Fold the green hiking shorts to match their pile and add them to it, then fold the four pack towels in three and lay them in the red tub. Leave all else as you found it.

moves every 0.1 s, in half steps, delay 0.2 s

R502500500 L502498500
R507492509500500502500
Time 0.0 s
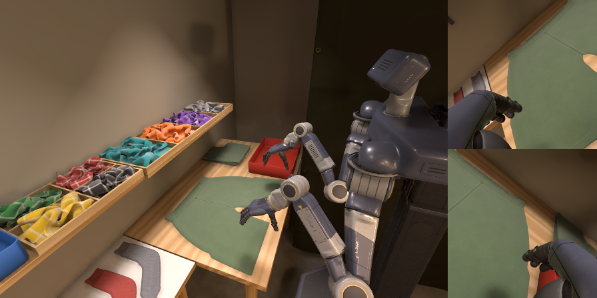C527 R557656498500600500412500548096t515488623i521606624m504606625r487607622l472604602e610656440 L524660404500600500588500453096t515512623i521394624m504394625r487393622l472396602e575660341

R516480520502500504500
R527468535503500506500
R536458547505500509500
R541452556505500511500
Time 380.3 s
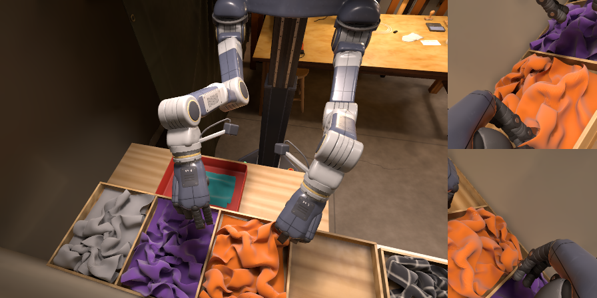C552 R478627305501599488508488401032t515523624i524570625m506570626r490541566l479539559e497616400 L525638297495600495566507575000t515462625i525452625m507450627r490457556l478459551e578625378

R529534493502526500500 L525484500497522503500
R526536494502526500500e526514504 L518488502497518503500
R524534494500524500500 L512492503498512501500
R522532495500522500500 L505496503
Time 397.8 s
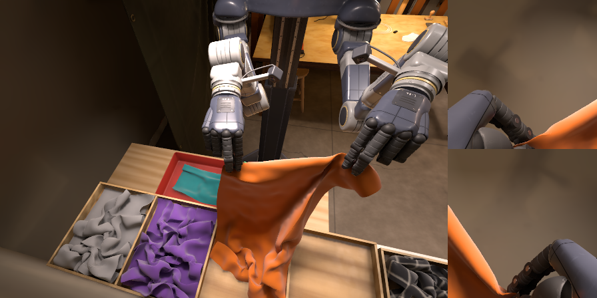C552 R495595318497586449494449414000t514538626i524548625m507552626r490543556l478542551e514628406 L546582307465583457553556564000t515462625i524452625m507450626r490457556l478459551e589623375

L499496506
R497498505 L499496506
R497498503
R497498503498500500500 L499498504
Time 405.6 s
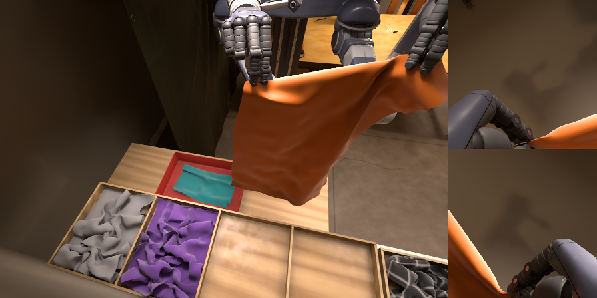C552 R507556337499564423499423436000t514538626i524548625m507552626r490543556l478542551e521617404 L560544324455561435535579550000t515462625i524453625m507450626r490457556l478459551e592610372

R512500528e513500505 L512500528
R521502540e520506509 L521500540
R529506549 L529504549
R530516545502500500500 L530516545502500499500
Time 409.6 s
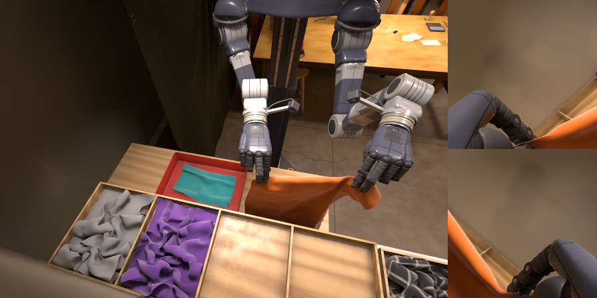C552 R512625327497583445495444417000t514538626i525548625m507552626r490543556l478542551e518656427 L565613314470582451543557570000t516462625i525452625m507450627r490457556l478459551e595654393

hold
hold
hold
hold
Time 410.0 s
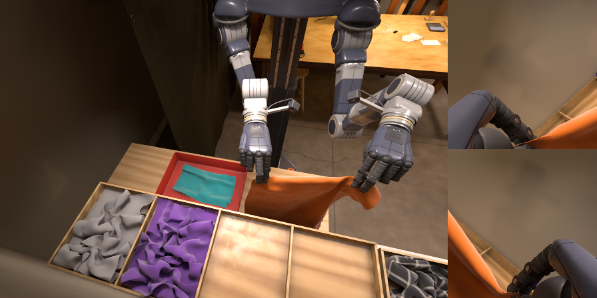C552 R512625327497583445495444417000t514538626i525548625m507552626r490543556l478542551e518656427 L565613314470582451543557570000t516462625i525452625m507450627r490457556l478459551e595654393

hold
hold
hold
hold
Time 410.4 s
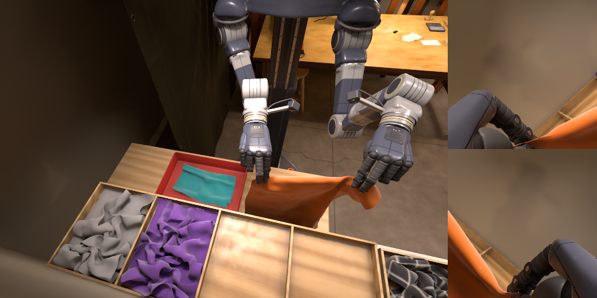C552 R512625327497583445495444417000t514538626i525548625m507552626r490543556l478542551e518656427 L565613314470582451543557570000t516462625i525452625m507450627r490457556l478459551e595654393

hold
hold
hold
hold
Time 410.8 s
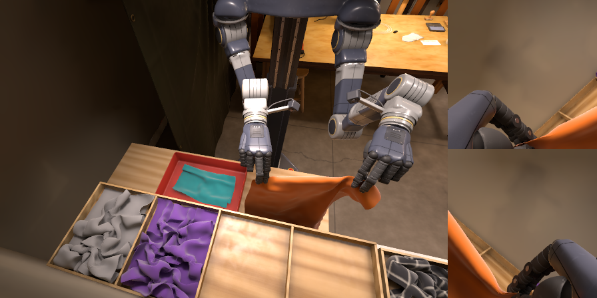C552 R512625327497583445495444417000t514538626i525548625m507552626r490543556l478542551e518656427 L565613314470582451543557570000t516462625i525452625m507450627r490457556l478459551e595654393

hold
hold
hold
hold
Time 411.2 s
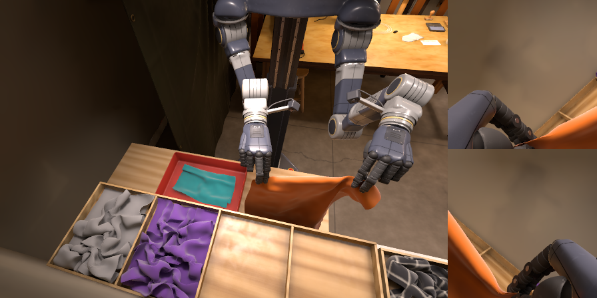C552 R512625327497583445495444417000t514538626i525548625m507552626r490543556l478542551e518656427 L565613314470582451543557570000t516462625i525452625m507450627r490457556l478459551e595654393

hold
hold
R497508497 L495508497502500499500
R496522491502502500500 L491520487505500497500
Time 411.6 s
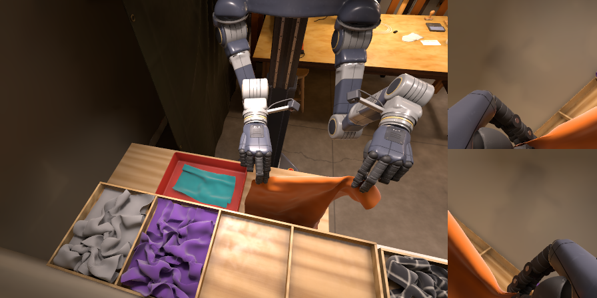C552 R512625327497583445495444417000t514538626i525548625m507552626r490543556l478542551e518656427 L565613314470582451543557570000t516462625i525452625m507450627r490457556l478459551e595654393

R495536486504502499500 L490536483507498496500
R495546486506502500500 L489548487510498494500
R496552491506502500500 L494556500510498494500
R499556498506502500500 L500558516507500496500
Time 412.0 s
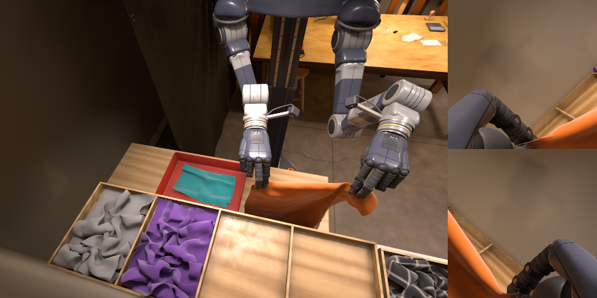C552 R512631324496584447494446416000t514538626i525548625m507552626r490543556l478542551e517657428 L563620311472585455544553573000t516462625i525452625m507450627r490457556l478459551e594655394

R501556513506500500500 L506552533505500495500
R506554526506500500500 L511546546505500495500
R509548537506500500500 L512542552507502496500
R510544544506500500500e500524539 L513538555507502496500
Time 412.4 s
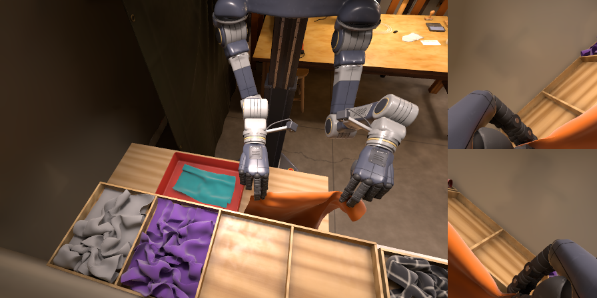C552 R512644324496587451493451413000t514538625i525548625m507552626r490543556l478542551e516662434 L564632315476588459545547575000t516462625i525452625m507450627r490457556l478459551e595662402

R511538548506500500500e500522541 L513538555507502496500
R512536550506498500500e494522540 L513538555507502496500
R512534552508498500500 L513538555507502496500
R512534552508500500500 L513540553507502496500
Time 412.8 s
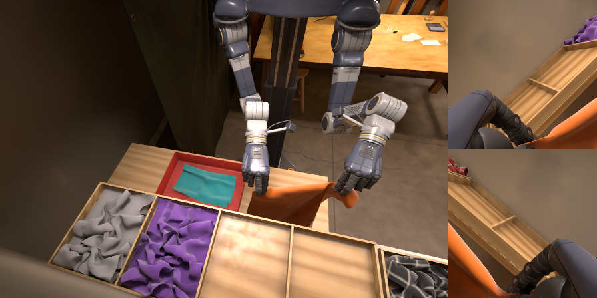C552 R514654334496589455493455411000t514538625i525548625m507552626r490543556l478542551e515668444 L567642327478591464548542577000t516462625i525452625m507450627r490457556l478459551e597668412

R512536550509500498500 L512542552507502496500
R511538548509500498500 L512542552507502496500
R511538546508498500500 L512542550508502494500
R511540546510498501500 L512544550508502494500
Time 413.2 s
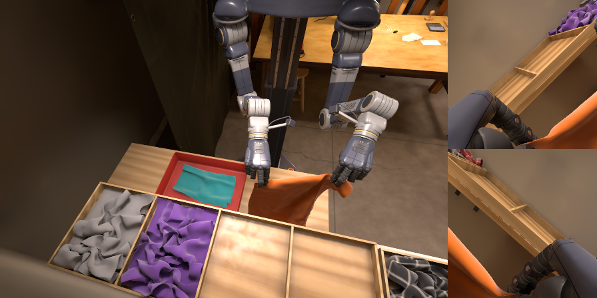C552 R517662345497592461493460408000t514538625i525548625m507552626r490543556l478542551e512672453 L570651339480593469550537578000t516462625i525452625m507450627r490457556l478459551e598673424

R513540547511500499500 L512546550507502496500
R511540546509500498500 L513544549507502496500
R511540546508498500500 L511544548507502496500
R511542546510498501500 L510546550507502496500
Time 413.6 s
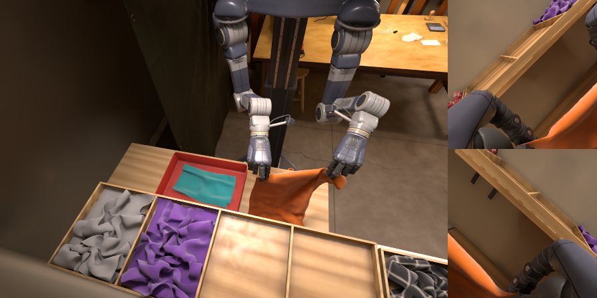C552 R520671355498594467494467406000t514538625i525548625m507552626r490543556l478542551e507675462 L573661350483595474552531580000t516462625i525452625m507450627r490457556l478459551e599676437

R511542546511500499500 L510546550507502496500
R511542546511500499500 L511546548508502494500
R512542544508498500500 L513548547508502494500
R512542544508498500500 L513546547507502496500
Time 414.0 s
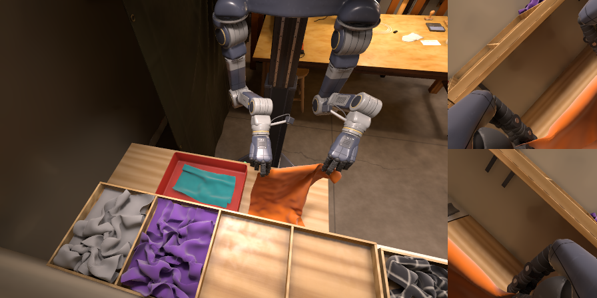C552 R522681366499596474494474404000t514538625i525548625m507552626r490543556l478542551e502676471 L575672360486597480554525580000t516462625i525452625m507450627r490457556l478459551e599676452

R510542544510500501500 L513546549507502496500
R510544544510500501500 L511548548507502496500
R510544542509498498500 L511548546507502496500
R512544542509498498500 L511548546507502496500
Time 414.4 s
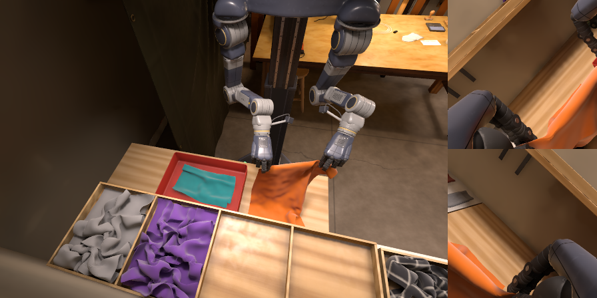C552 R525691375499598480495480402000t514539625i525548625m507552626r490543556l478542551e496676478 L578683371489598485556518581000t516462625i525452625m507450627r490457556l478459551e598674467

R512546542510500501500 L511550546506502493500
R510548542510500501500 L512550544506502493500
R511548540511498499500 L512550544505502495500
R509546537509498498500 L512552544505502495500
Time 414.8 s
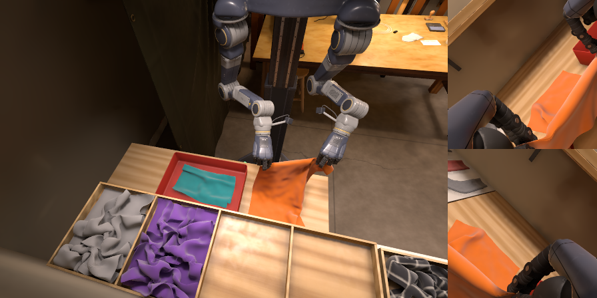C552 R527701385499599487496487401000t514539625i525549625m507552626r490543556l478542551e490675484 L581694381493599490558512581000t516462625i525452625m507450627r490457556l478459551e598669479

R509548537508500500500 L510552544507502496500
R509550539510500501500 L510552544507502496500
R511548538510498501500 L512552542505500495500
R511548538508498500500 L512552542505500495500
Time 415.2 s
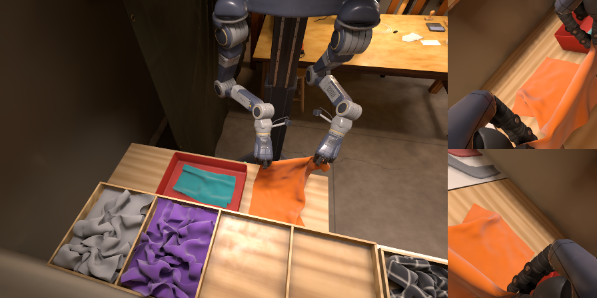C552 R530712393500600494496494400000t514539625i525549625m507552626r490543556l478542551e486674487 L583706391496600495559506580000t516462625i525452625m507449627r490457556l478459551e597663489

R509548539508500500500 L512550544507502496500
R511546540511500499500 L512550544507502496500
R513544540511498499500e483494504 L512550544505502495500
R512544544508498500500e481494503 L512550544506502493500
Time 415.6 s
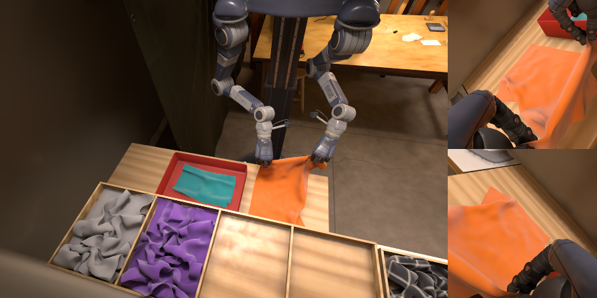C552 R532723402500600501497501400000t514539625i525549625m507552626r490543556l478542551e483673490 L586717400500600500560500580000t516462625i525452625m507449627r490457556l478459551e598658496

R511542546508500500500e484496504 L511548548508502494500
R511538546508500500500 L511544548507502496500
R511534546508498500500 L513540547508502494500
R512528542508498500500 L512536544508502494500
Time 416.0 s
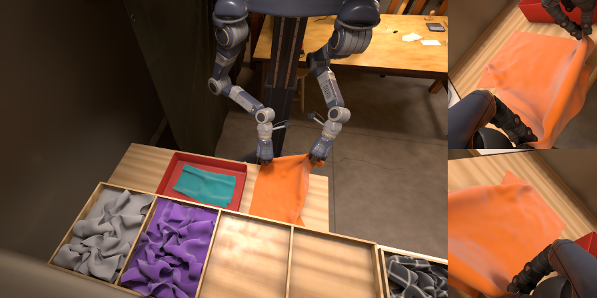C552 R535733412500600508498508400000t514539625i525549625m507552626r490543556l478542551e479672490 L588729410504600505561494579000t516462625i525452625m507449627r490457556l478459551e599654500

R510522535506500500500 L509526537506502493500
R506516526504500499500 L508518527505502495500
R503508513 L503510513
L501502504
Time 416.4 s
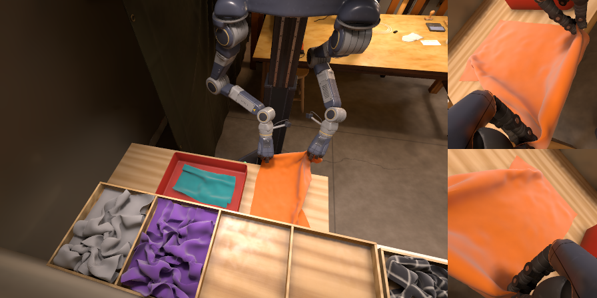C552 R537739421500599513498513401000t514539625i525549625m507552626r490543556l478542551e477672491 L591736419508599510562487578000t516462625i525452625m507449627r490457556l478459551e599651503

hold
hold
hold
hold
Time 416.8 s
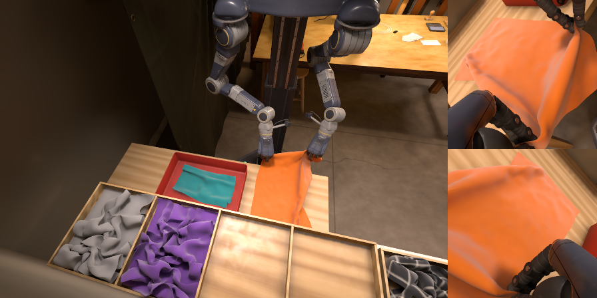C552 R537739422500599514499514401000t514539625i525549625m507552626r490543556l478542551e477671491 L591736420509599511562486577000t516462625i525452625m507449627r490457556l478459551e599651503

R502500500 L500500498e492502498
R502500499 L501502496
hold
hold
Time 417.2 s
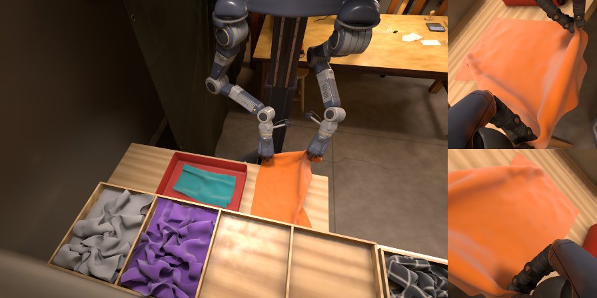C552 R537739422500599514499514401000t514539625i525549625m507552626r490543556l478542551e478672491 L591736420509599511562486577000t516462625i525452625m507449627r490457556l478459551e598651502

hold
hold
hold
hold
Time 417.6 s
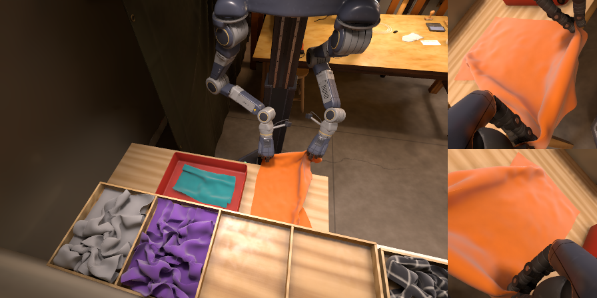C552 R537739421500599514499514401000t514539625i525549625m507552626r490543556l478542551e478672491 L591737420509599511562486577000t516462625i525452625m507449627r490457556l478459551e598651502

hold
hold
hold
hold
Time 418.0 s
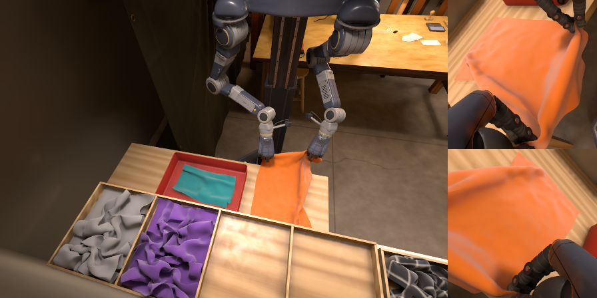C552 R537739421500599514499514401000t514539625i525549625m507552626r490543556l478542551e478672491 L591737420509599511562486577000t516462625i525452625m507449627r490457556l478459551e598651502

hold
hold
hold
hold
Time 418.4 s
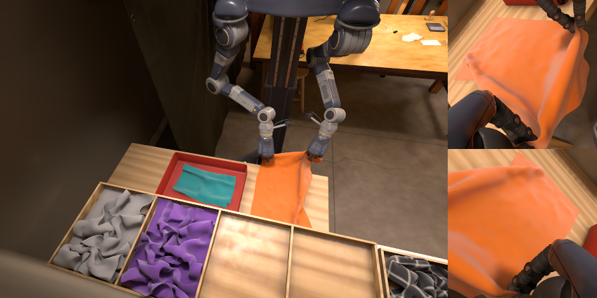C552 R537739421500599514499514401000t514539625i525549625m507552626r490543556l478542551e478672491 L591737420509599511562486577000t516462625i525452625m507449627r490457556l478459551e598651502

hold
hold
hold
hold
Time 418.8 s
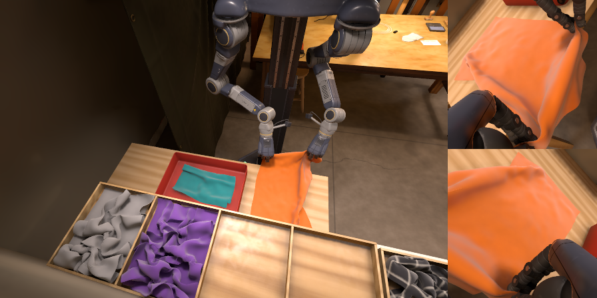C552 R537739421500599514499514401000t514539625i525549625m507552626r490543556l478542551e478672491 L591737420509599511562486577000t516462625i525452625m507449627r490457556l478459551e598651502

hold
hold
hold
hold
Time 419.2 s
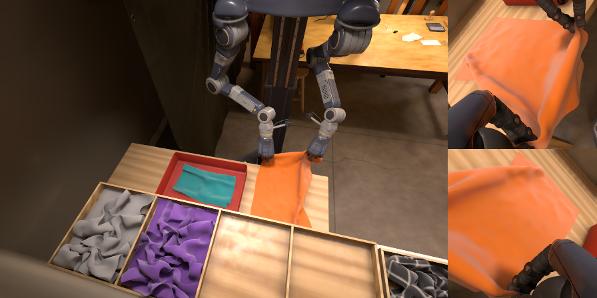C552 R537739421500599514499514401000t514539625i525549625m507552626r490543556l478542551e478672491 L591737420509599511562486577000t516462625i525452625m507449627r490457556l478459551e598651502

hold
hold
hold
hold
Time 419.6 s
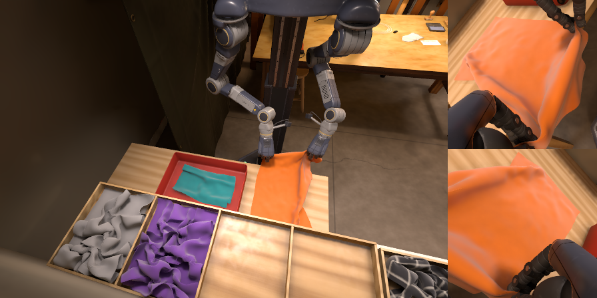C552 R537739421500599514499514401000t514539625i525549625m507552626r490543556l478542551e478672491 L591737420509599511562486577000t516462625i525452625m507449627r490457556l478459551e598651502

hold
hold
hold
hold
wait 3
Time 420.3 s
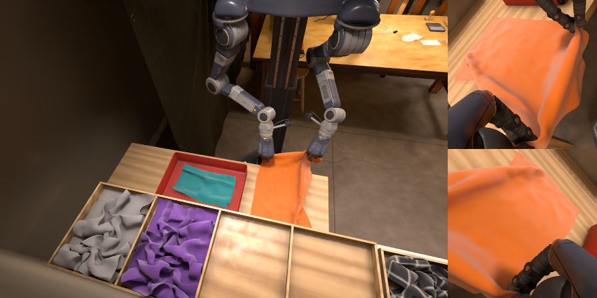C552 R537739421500599514499514401000t514539625i525548625m507552626r490543556l478542551e478672491 L591737420509599511562486577000t516462625i525452625m507449627r490457556l478459551e598651502

hold
hold
hold
hold
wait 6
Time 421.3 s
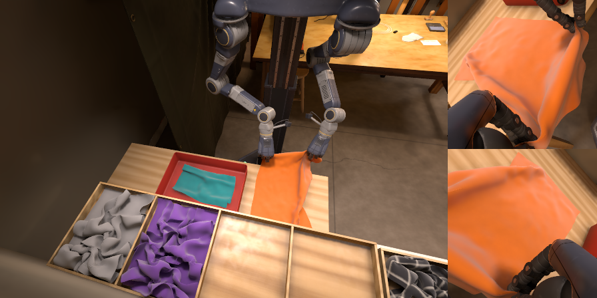C552 R537739421500599514499514401000t514539625i525548625m507552626r490543556l478542551e478672491 L591737420509599511562486577000t516462625i525452625m507449627r490457556l478459551e598651502

hold
hold
hold
hold
hold
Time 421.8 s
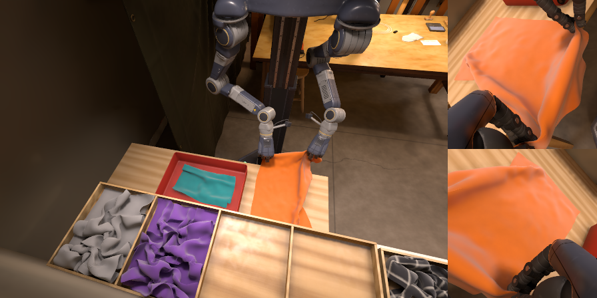C552 R537739421500599514499514401000t514539625i525548625m507552626r490543556l478542551e478672491 L591737420509599511562486577000t516462625i525452625m507449627r490457556l478459551e598651502

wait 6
Rt506537480i494486493m498485490r500499501l500500501 Lt504464481i494514493m497517489r500501501l500500501
Rt502510494i499505499m499503497r500499502l500500503 Lt501490495i499495500m499497496r500502504l501502503
Rt501485499i499522501m500519499r500497506l500499505 Lt499514499i500478501m499478500r500501506l501502505
Rt501479500i500522501m500521500r500498508l501498507 Lt499521500i499476500m499477499r500502508l501502507
Rt501477501i499521500m500519501l501498505 Lt499523501i499479499m500481500
Rt500489500i499509499m500507500r500500504 Lt500511500i499491499m500493499l500500503
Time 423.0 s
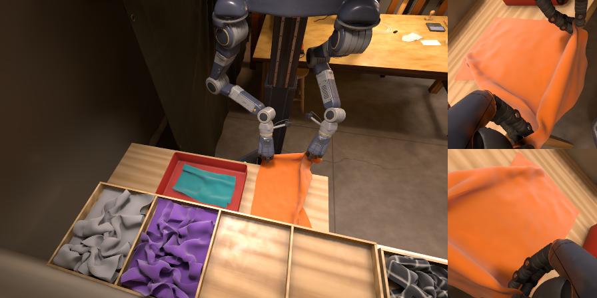C552 R537739421500599514499514401013t515535624i525562626m506563624r490541560l478541555e478672491 L591737420509599511562486577012t515465623i525439626m506437626r490459561l479461555e598651502

Rt500498500i499503499m500501500 Lt500503500i499498500m500499500
Rl500500501 Lt500499500i500501500r500500501l500500501
Ri500499500
hold
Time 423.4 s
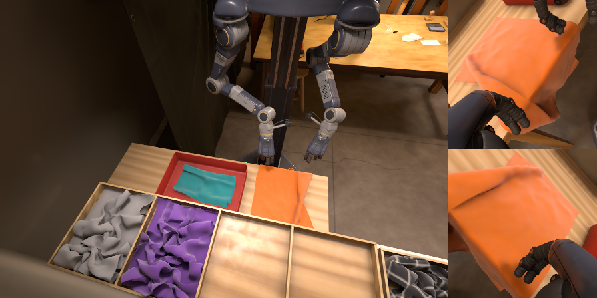C552 R537739421500599514499514401041t515519624i524575625m507575625r490540566l479539559e478672491 L591737420509599511562486577041t515482624i524425625m506425625r490460565l479461559e598651502

hold
hold
hold
hold
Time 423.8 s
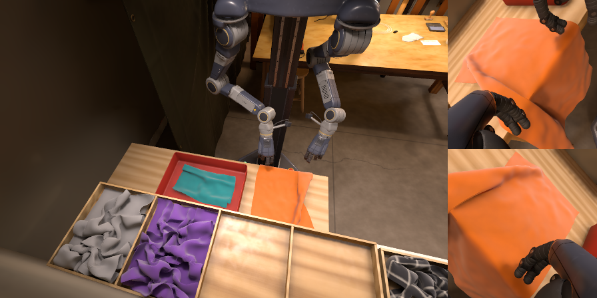C552 R537739421500599514499514401040t515519625i524574625m507575625r490540566l479539560e478672491 L591737420509599511562486577040t515481624i524426625m506425625r490460566l479461560e598651502

hold
hold
hold
hold
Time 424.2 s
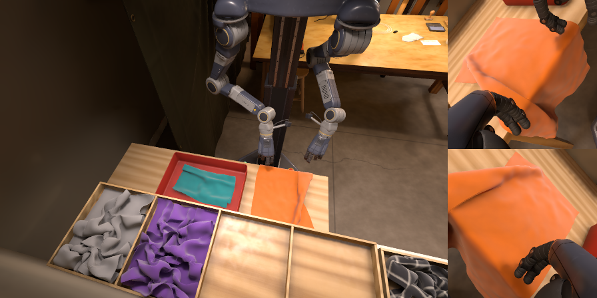C552 R537739421500599514499514401040t515519625i524574625m507575625r490540566l479539560e478672491 L591737420509599511562486577040t515481624i524426625m506425625r490460566l479461560e598651502

hold
hold
hold
hold
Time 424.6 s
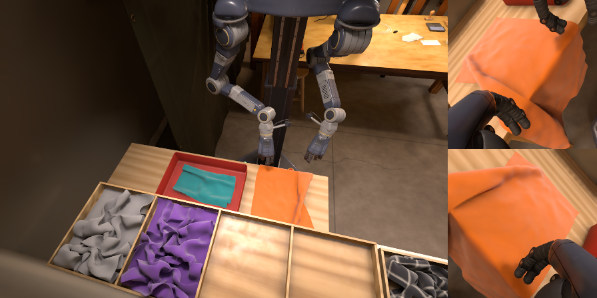C552 R537739421500599514499514401040t515519625i524574625m507575625r490540566l479539560e478672491 L591737420509599511562486577040t515481624i524426625m506425625r490460566l479461560e598651502

hold
hold
hold
hold
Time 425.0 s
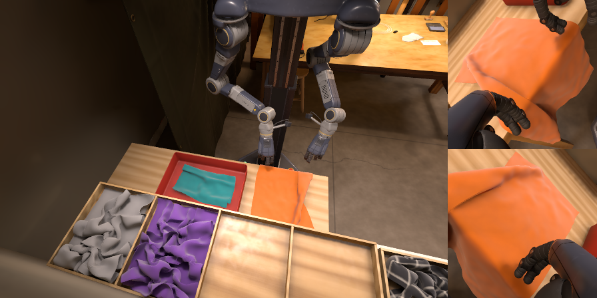C552 R537739421500599514499514401040t515519625i524574625m507575625r490540566l479539560e478672491 L591737420509599511562486577040t515481624i524426625m506425625r490460566l479461560e598651502

hold
hold
hold
hold
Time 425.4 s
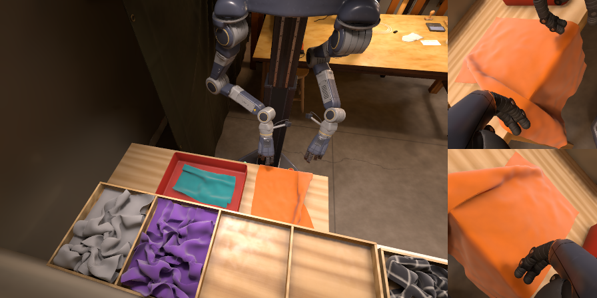C552 R537739421500599514499514401040t515519625i524574625m507575625r490540566l479539560e478672491 L591737420509599511562486577040t515481624i524426625m506425625r490460566l479461560e598651502

hold
hold
hold
hold
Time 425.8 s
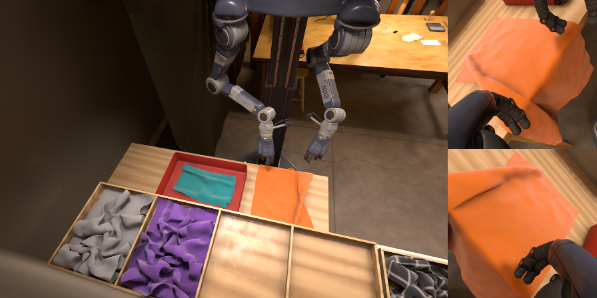C552 R537739421500599514499514401040t515519625i524574625m507575625r490540566l479539560e478672491 L591737420509599511562486577040t515481624i524426625m506425625r490460566l479461560e598651502

hold
hold
hold
hold
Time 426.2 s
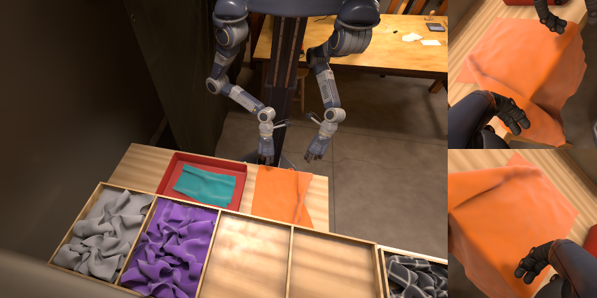C552 R537739421500599514499514401040t515519625i524574625m507575625r490540566l479539560e478672491 L591737420509599511562486577040t515481624i524426625m506425625r490460566l479461560e598651502

hold
hold
hold
hold
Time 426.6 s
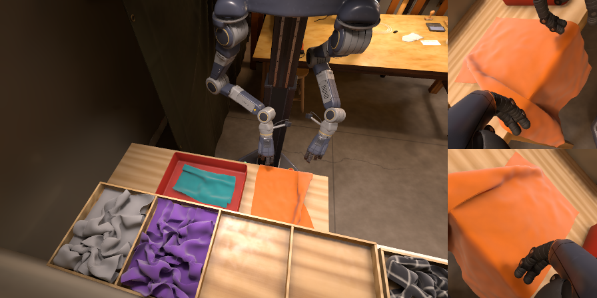C552 R537739421500599514499514401040t515519625i524574625m507575625r490540566l479539560e478672491 L591737420509599511562486577040t515481624i524426625m506425625r490460566l479461560e598651502

hold
R497492495t500495500i500505500m500505500 L500490485498496500500t500496500i500504500m500505500
R495484486498502500500t500490500i500510500m500510500 L499478471498490501500
R493476480 L497468456497486503500t500496500i500504500
R492470473496502501500 L496464443495482503500t501491498i499504499m500504498r500500499l500500499
